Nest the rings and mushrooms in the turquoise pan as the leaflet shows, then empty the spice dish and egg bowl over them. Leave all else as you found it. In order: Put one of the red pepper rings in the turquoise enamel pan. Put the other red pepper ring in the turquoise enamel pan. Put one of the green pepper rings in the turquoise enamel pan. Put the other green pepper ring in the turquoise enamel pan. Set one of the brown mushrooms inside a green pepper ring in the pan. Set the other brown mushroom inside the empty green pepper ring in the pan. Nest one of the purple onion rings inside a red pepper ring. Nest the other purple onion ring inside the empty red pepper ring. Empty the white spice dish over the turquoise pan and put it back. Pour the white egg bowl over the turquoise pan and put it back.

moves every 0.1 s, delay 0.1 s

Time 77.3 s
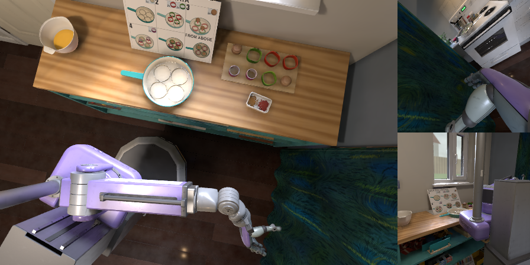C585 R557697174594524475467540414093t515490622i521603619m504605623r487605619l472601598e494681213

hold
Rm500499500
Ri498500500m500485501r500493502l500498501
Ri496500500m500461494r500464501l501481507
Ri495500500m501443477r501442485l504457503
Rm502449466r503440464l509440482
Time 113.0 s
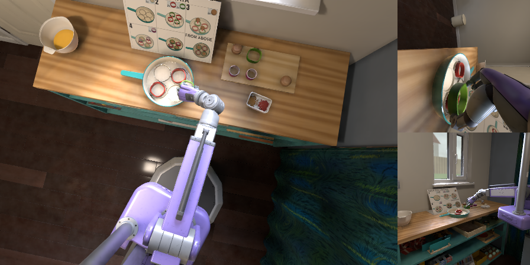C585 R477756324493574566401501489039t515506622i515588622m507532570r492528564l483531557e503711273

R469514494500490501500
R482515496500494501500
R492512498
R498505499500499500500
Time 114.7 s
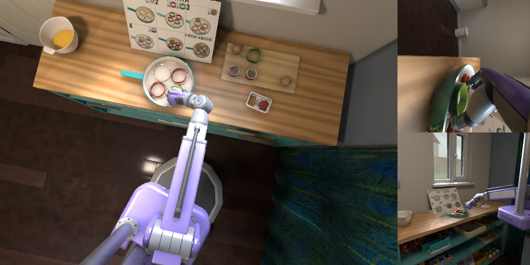C585 R465767322484574565403500476039t515506622i515588622m507532570r492528564l483531557e494720275

R500510499
hold
R501501499
hold
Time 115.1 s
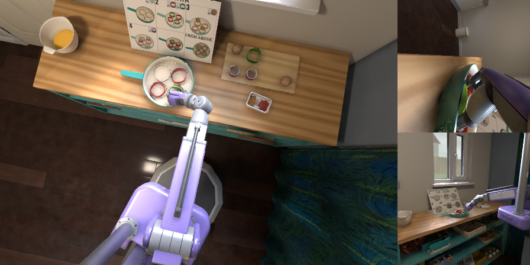C585 R465771322484574565403500476039t515506622i515588622m507532570r492528564l483531557e494724275

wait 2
Rt501508500i500494501r500500499
R500498499t501500500i500501500r500500501
Rt500499500r499500500
R500497499r500500499
R501497499t499500500i501500500r500500499
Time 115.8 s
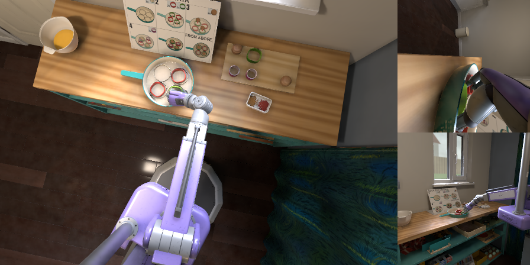C585 R465770322484574565403500476042t515504622i515590622m507532570r492528565l483531557e494724275

R501495499t499500500i500501500
R503488500t500496500i500504499m500500501r500500501
R505480501t501491500i500509498m500501508r500501506l500500502
R514473506500502500500t501489500i500510498m500502509l500500509
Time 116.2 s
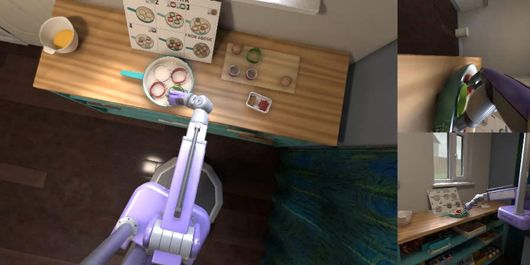C585 R465768322484574565403500476045t514502622i515592622m507532570r492528565l483531557e495722275

R524471511500504500500t500493500i500505499m499502509r499502509l499501507
R535475517500507501500t500498500m499503508r499502507l499501507
R543481520501508501500t500501500m499502507l500501504
R548487523501509500500t500503500i500499501m500502505r500501503l500501505
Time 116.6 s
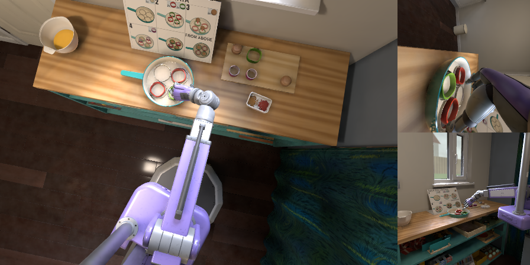C585 R474758327488575565402500481060t515492622i515600620m506535581r491530575l482532565e501713278

R549492523501509499500l500501504
R549496523501509499500l500501502
R549498523501509500500m500500501l500500502
R549499524500509500500
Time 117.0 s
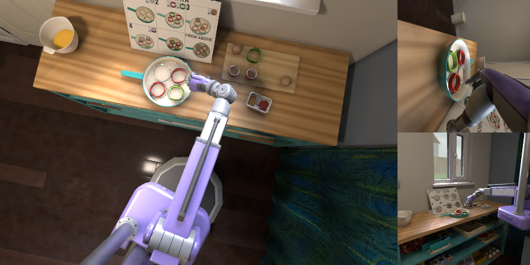C585 R494754337496574567400500493057t515495622i515599620m506536586r491531578l482532569e515711284

R549499524500509500500
R549499523501509499500
R548499523501509499500
R549499523500510500500
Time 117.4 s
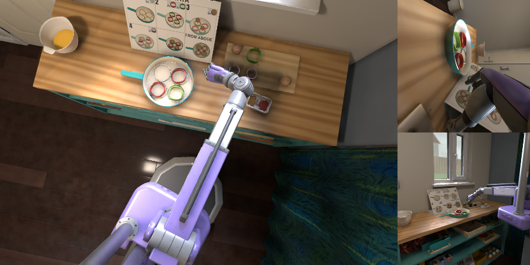C585 R515754347504574567400500506057t515495622i515599620m506536587r491531578l482532570e530711292

R549500523500510500500
R548500523501509500500
R548500523501509499500
R548501523501509499500
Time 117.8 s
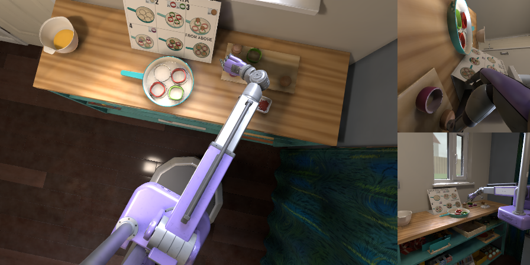C585 R536754357512574566402499519057t515495622i515599620m506536587r491531578l482532570e545712300

R548502523501509499500
R545505521501509500500
R539508518500508500500
R527510513500505499500
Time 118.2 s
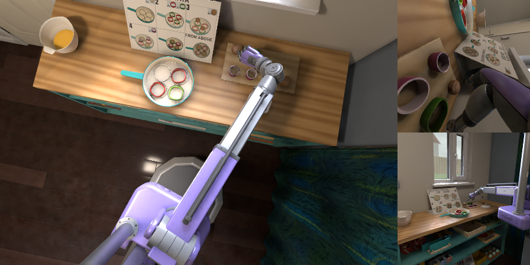C585 R556756367520574564405499531057t515495622i515599620m506536587r491531578l482532570e559713308

R515510507501503499500
R506506502
hold
hold
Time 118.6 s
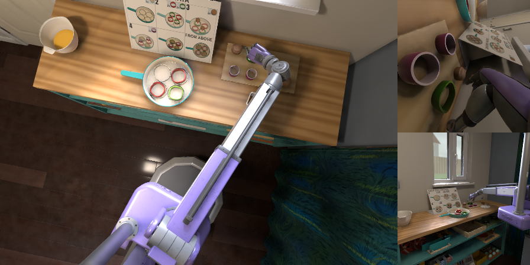C585 R564760371524574563407500536057t515495622i515599620m506536587r491531578l482532570e565717311

hold
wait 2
R499498499
hold
hold
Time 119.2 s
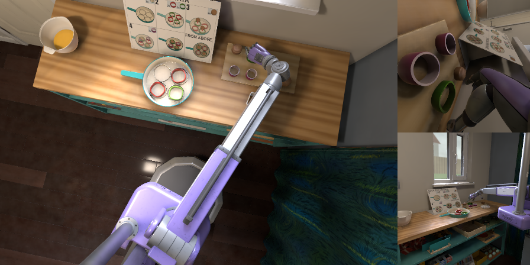C585 R563760371524573563407500536057t515495622i515599620m506536587r491531578l482532570e564717311

hold
R500506498t500502500i500497501
R500512498t500504500i500495501
R501516498500501500500
R501517498t500504500i500497501
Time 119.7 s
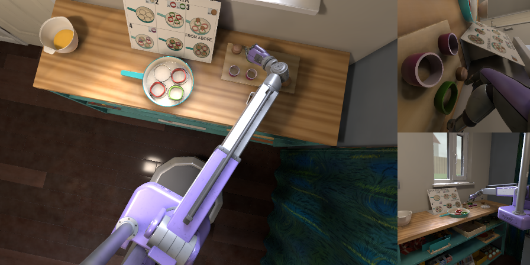C585 R564763371524573563407500536053t515498622i516595621m506536587r491531578l482532570e564721311

R500515497t500504500i500501500
R500511498t500504500i499500500
R500505498t500504500i500497501
R500502499t500504500i500496501
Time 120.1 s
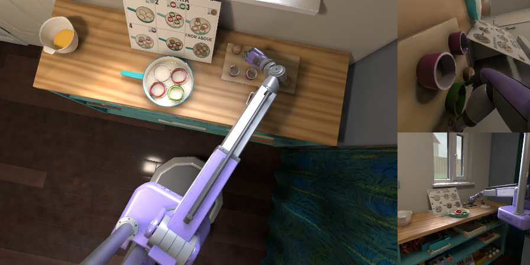C585 R564769371525573563407500537049t515502622i515595621m506536587r491531578l482532570e564725311

Ri500496501
Rt500503500i500495501
Ri500495501
Rt500501500i500497500
Rt500506500i500494501m500499497r500499497l501500498
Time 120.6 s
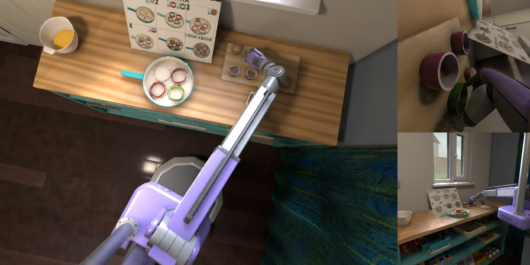C585 R564770371525573563407500537043t515505622i515589622m506536587r491531578l482532570e564725311

Rt500511500i500490501m500498496r500499496l502499496
Rm500498496r500499496
Rt501514499i501489501m500498496r500499496l502499496
Rt501515499m500498496r500499496l501499496
R500493499m500499496r500499496l501499496
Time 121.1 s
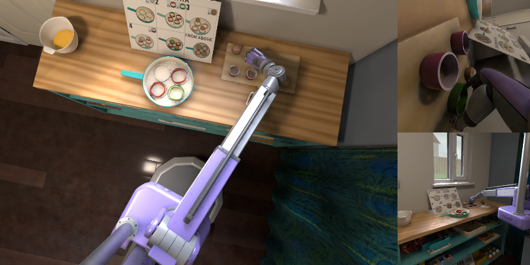C585 R564770371525573563407500537039t515506622i515586623m506534582r492530574l483531565e564725311

R499483499t501512499m500499496r500499496l501499496
R495471497500499500500m501499496r500499496l501500497
R490461495500497500500m501499496r500499496l501500497
R478465491500495500500t501513499m500499496r500499496
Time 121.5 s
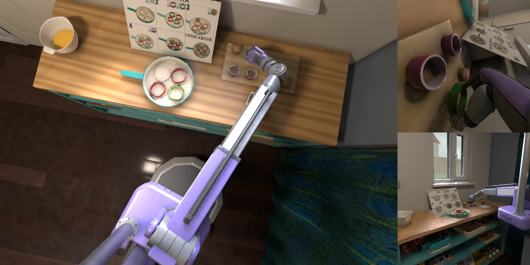C585 R562761370524574563407500536038t515506622i516585623m507532577r492529569l484530560e564720310

R463477485500492500500
R452490481500489500500t501512499m500500497r500500496l500501499
R448496480500487500500t501513499m500500497
R446498481500486500500
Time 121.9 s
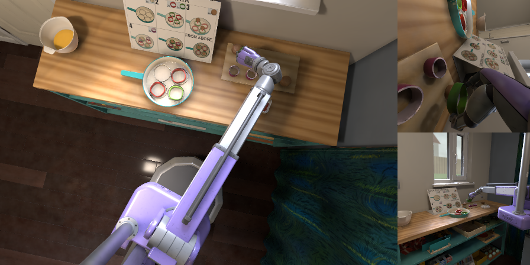C585 R546753364517573566403500524037t515507622i516585623m507532572r492528566l484530557e555711306

R445499482500487501500
R445499482500487501500t500512499m500501499r500501498
R445499483500486501500
R444499485500486501500
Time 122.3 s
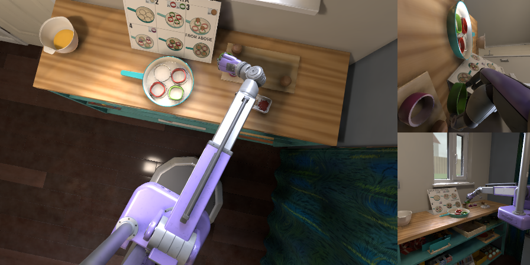C585 R523753357504573568400500506037t516507622i516585623m507532570r492528565l483531557e540711302

R445500486500486500500
R444500487500486500500
R443499489500486501500
R444499491499486501500
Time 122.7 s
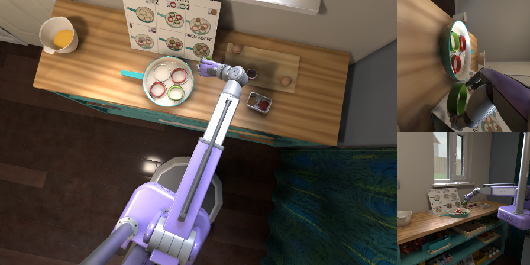C585 R499753352491573567401501486037t516507622i516585623m507533570r492529565l483531557e524711301

R444499493499486501500
R444499495500485501500
R443499496500485501500
R444499497500485500500
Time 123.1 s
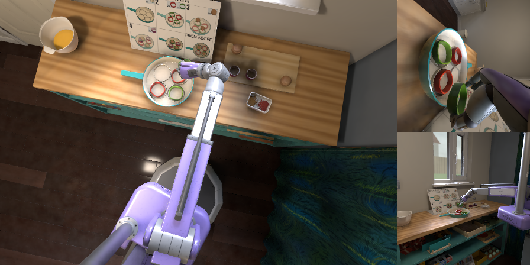C585 R475753349477574564406500466037t515507622i516585623m507533570r492529565l483531557e508711304

R444499498500486500500
R448504499500487501500
R457511499500489501500
R471517499500492501500
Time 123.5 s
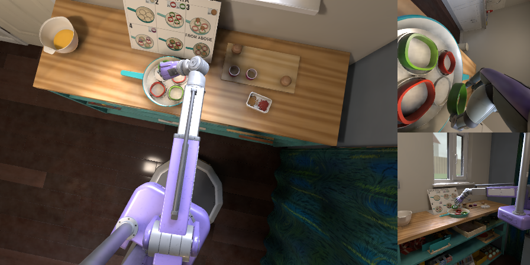C585 R453755349466574558414500449037t515507622i516585623m507533570r492529565l483531557e491711310

R486519499
R496514499
R500507499
hold
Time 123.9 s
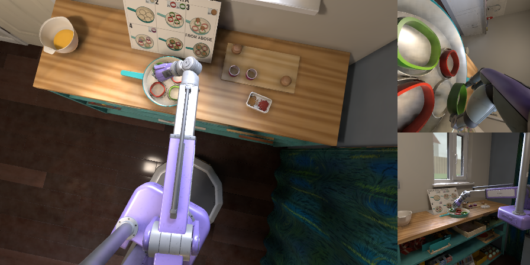C585 R447762348463574556416500445037t515507622i516585623m507533570r492529565l483531557e485718313

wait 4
R501498499
hold
hold
R501499499
hold
hold
R501505499500499500500
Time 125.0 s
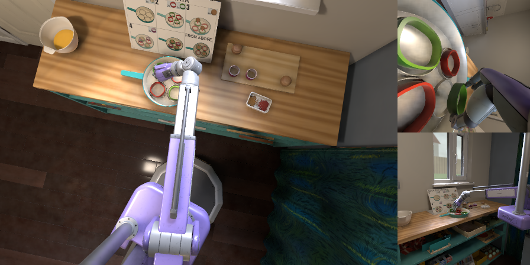C585 R447762349463574556416500445037t515507622i516585623m507533570r492529565l483531557e485718313

R502511498
R502514499
R502513499
R501512499
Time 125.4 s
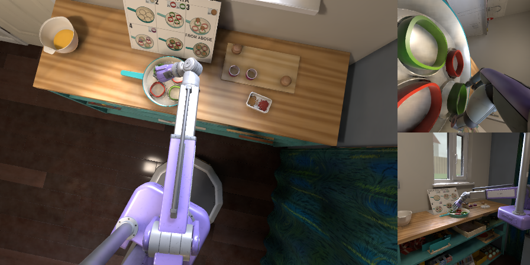C585 R447766348462574556417500444037t515507622i516585623m507533570r492529565l483531557e486722313

R501510499
hold
hold
Rt502512500i500492501r499500498
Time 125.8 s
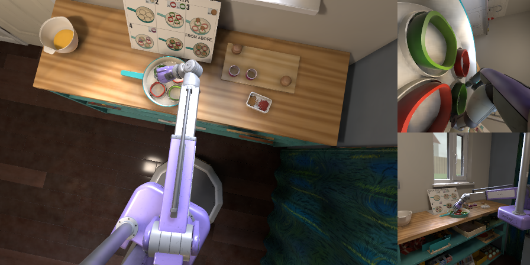C585 R448770349462574556417500444037t515507622i516585623m507533570r492529565l483531557e486725314

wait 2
Rt501506500i500496500r500500499l501500500
Rt500501500i501500500r501500500l501500500
R500498499t500499500i500501500l500500501
R500497499l500500501
R500496499t500499500i500501500r499500500
R501495499i500501500
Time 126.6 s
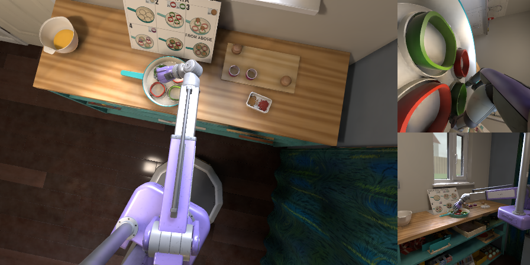C585 R448770349462574556417500444040t515505622i516587623m507533570r493529565l483531557e486725314

R501487499t500496500i500505499m500500501
R501478499t500493499i500508498m500501508r500500504l500500502
R501466499t500495500m500501511r499502509l500501509
R503459499500501500500t501498500m500502511l500500506
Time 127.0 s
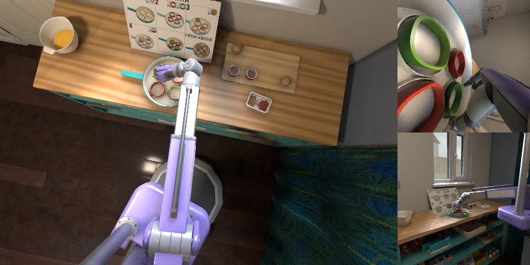C585 R448765349462574556417500444047t515501622i516592622m507533572r492529566l483531558e486721313

R505454499m499503508r499501506l499501509
R509455499501503500500t500501500m499502506r500501503
R521464501501507501500r500501503l500501506
R535476502500511501500m500501502r500501502l500501502
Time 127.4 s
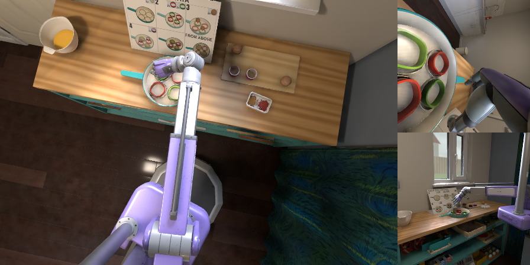C585 R450748349464574557416500446052t515499622i516596621m506536585r491530576l482531567e487706312

R547487504500514500500l500501502
R552495505500516500500
R554499507500516500500
R555499509501517500500
